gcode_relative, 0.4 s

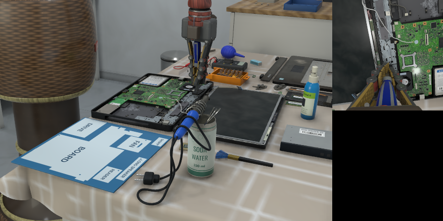R 538 -271 70, 0 0 -100, -87 50 0, 11. Base. Camera 416 -1443 457, 2 92 -39, 100 -2 1

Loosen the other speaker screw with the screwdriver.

G91 G1 X-1.2 Y0.3 Z-1.9 A0.0 B0.0 C0.0 S1.4
